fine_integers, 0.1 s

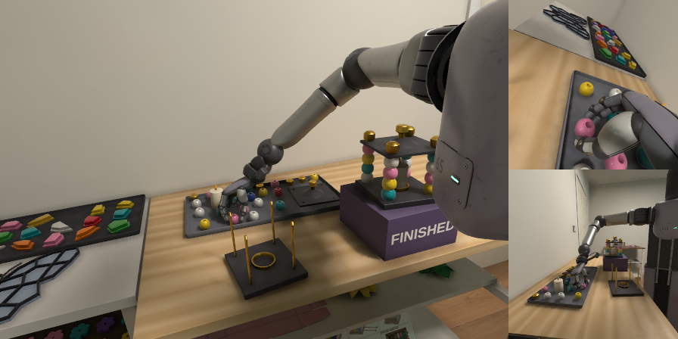R 483 -343 841, 2 34 -94, 100 -5 0, 25, tips 13 20 104, 20 57 105, 5 58 105, -8 34 56. Base. Camera 255 316 1239, 22 -91 -36, -98 -20 -9
48319,-34266,84093,-20878,-19845,-3664,2501,1271,1988,10430,1991,5684,10509,511,5815,10504,-844,3395,5585,0,0,0

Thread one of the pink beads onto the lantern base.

48275,-34270,85489,-20881,-19839,-3664,2352,1275,2056,10424,1980,5587,10491,511,5915,10504,-764,3393,5543,4,8,2
